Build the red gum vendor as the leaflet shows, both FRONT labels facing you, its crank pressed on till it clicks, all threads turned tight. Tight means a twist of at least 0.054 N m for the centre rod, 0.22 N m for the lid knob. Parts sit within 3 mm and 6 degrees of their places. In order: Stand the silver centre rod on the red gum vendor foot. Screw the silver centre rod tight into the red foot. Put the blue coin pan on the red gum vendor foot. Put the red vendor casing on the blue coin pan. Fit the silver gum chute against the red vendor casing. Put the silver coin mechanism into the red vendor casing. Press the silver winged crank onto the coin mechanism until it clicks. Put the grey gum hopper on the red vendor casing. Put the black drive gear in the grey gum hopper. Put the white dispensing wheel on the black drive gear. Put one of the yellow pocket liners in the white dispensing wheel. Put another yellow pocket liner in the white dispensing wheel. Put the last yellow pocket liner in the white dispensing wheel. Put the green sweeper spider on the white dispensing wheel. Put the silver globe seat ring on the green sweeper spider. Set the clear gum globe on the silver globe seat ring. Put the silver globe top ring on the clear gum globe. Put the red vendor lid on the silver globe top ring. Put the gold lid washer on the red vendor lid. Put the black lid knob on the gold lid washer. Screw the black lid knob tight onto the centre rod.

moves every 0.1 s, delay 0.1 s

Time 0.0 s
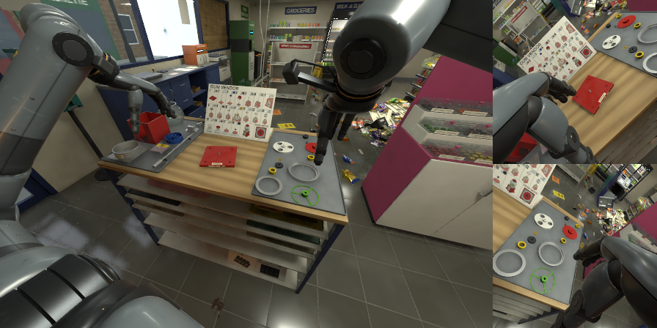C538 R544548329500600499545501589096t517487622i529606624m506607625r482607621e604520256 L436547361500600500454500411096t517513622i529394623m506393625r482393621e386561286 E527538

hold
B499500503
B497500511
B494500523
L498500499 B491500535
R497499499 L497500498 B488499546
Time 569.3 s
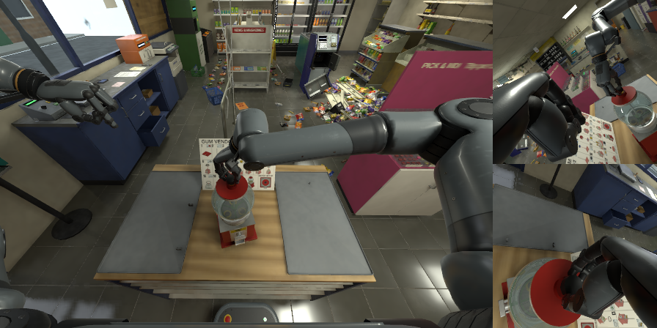C546 R488604336514598489425518563026t516525623i525567625m506568624r487542557e587538305 L411558348540591509410541483000t524456581i523453624m506456575r487459567e383572270 E500546

R501500502501551500500e482499508
R501500502501551500500
R501500502500551500500
R501499501500549500500e471501509
R501499501500544499500
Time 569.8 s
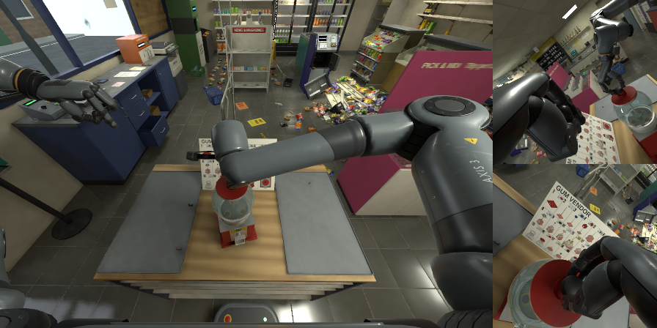C546 R488605337498598483509518598026t516525623i525567625m506567624r487542557e577539309 L411558348540591509410541483000t524456581i523453624m506456575r487459567e383572270 E500546

R501499501500536499500
R501499501500521499500
hold
hold
Rt503514497i499493498m500494498
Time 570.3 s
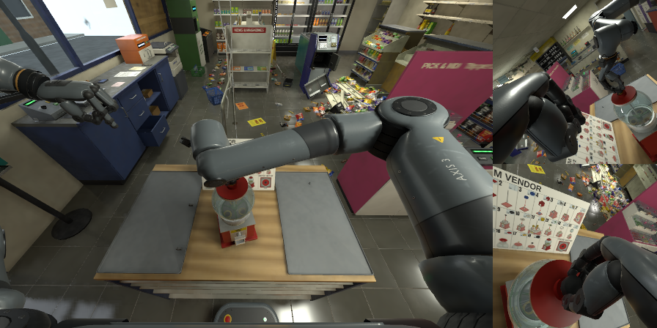C546 R488605337490599486557517580026t516525623i525567625m506568624r487542557e568540312 L411558348540591509410541483000t524456581i523453624m506456575r487459567e383572270 E500546

Rt501505499i500498499m500498499
Rt500499500i500501500m500501500
Rt500499500m500502500
Rt500499500i500502500m500502500
R500500500t500499500i500503500m500503500
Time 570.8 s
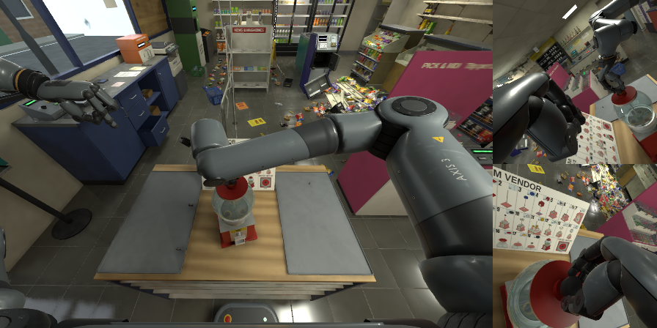C546 R488605337490599486557517580030t516522624i525568625m506569624r487542557e568540311 L411558348540591509410541483000t524456581i523453624m506456575r487459567e383572270 E500546

Rt500496500i501507500m500506500r500499501
Rt501495499r500499505
Rt501496500
Rt501499500r500499506
R500500500500498500500r500499505
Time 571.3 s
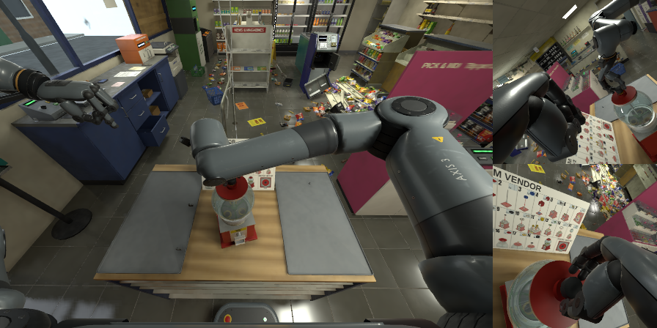C546 R488605337490599486557517580042t516517623i526575625m506575624r487541561e568540311 L411558348540591509410541483000t524456581i523453624m506456575r487459567e383572270 E500546

R500500500500485500500r500499504
R499500500499471500500r500500503e517495496
R500500500499460500500
R500500499500453500500
R500500499499450501500e529497490
